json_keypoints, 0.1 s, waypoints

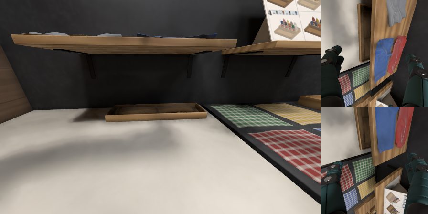R 477 -193 417, 64 1 -77, 77 1 64, 126, tips 0 -76 145, 12 74 147, -12 74 147. L 478 28 418, 64 1 -77, 77 2 64, 126, tips 0 75 145, 12 -74 147, -12 -74 146. Base. Head -5 22. Camera 201 -8 251, 92 -8 -38, -9 -100 0
{"right": {"points": [400.8, -194.9, 509.5, 421.2, -194.0, 370.5, 533.6, -192.8, 463.8], "thumb": [0.0, -75.6, 145.1], "index": [11.5, 74.2, 146.5], "middle": [-11.5, 73.9, 146.8]}, "left": {"points": [401.0, 26.8, 510.3, 533.8, 29.0, 464.8, 421.5, 26.6, 371.4], "thumb": [0.0, 75.1, 145.1], "index": [11.5, -74.1, 146.5], "middle": [-11.5, -73.7, 146.5]}, "base": [0.0, 0.0, 0.000], "head": [-0.088, 0.386]}

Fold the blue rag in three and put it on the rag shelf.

{"right": {"points": [396.3, -196.0, 510.6, 414.7, -195.1, 371.3, 528.4, -194.9, 462.9], "thumb": [0.0, -75.8, 145.2], "index": [11.5, 73.2, 147.2], "middle": [-11.5, 73.9, 146.1]}, "left": {"points": [396.6, 31.9, 511.9, 528.8, 34.1, 464.6, 415.3, 31.8, 372.7], "thumb": [0.0, 74.4, 145.8], "index": [11.5, -74.2, 146.4], "middle": [-11.5, -73.9, 146.4]}, "base": [0.0, -0.1, 0.001], "head": [-0.082, 0.388]}
